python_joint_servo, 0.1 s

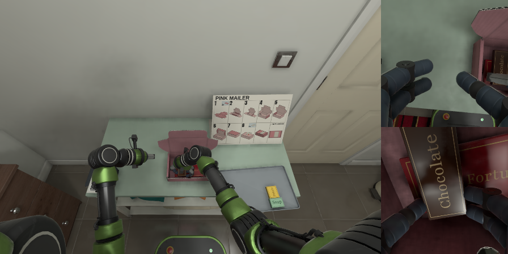R joints -25 9 72 43 -64 107, 487 46 33, -3 7 -100, -9 -99 -7, 40, tips 0 -28 146, 12 28 145, -12 30 145. L joints 11 -11 123 44 -92 79, 489 210 220, 44 1 -90, 2 -100 0, 26, tips 0 22 145, 12 -21 146, -12 -21 147. Torso joints 719. Base. Head 0 54. Camera 134 1 966, 57 0 -82, 0 -100 0
right.servo_j([-0.433, 0.153, 1.264, 0.748, -1.108, 1.860])
right.gripper.move(0.040)
right.move_thumb(0.000, -0.028, 0.146)
right.move_index(0.012, 0.028, 0.145)
right.move_middle(-0.012, 0.030, 0.145)
left.servo_j([0.195, -0.201, 2.143, 0.766, -1.606, 1.386])
left.gripper.move(0.026)
left.move_thumb(0.000, 0.022, 0.145)
left.move_index(0.012, -0.021, 0.146)
left.move_middle(-0.012, -0.021, 0.147)
torso.move(0.719)
base.move(0.000, 0.000, 0.000)
head.move(-0.001, 0.949)

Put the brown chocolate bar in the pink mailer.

right.servo_j([-0.433, 0.152, 1.265, 0.749, -1.107, 1.859])
right.gripper.move(0.041)
right.move_thumb(0.000, -0.030, 0.146)
right.move_index(0.012, 0.030, 0.145)
right.move_middle(-0.012, 0.032, 0.146)
left.gripper.move(0.025)
left.move_middle(-0.012, -0.022, 0.146)
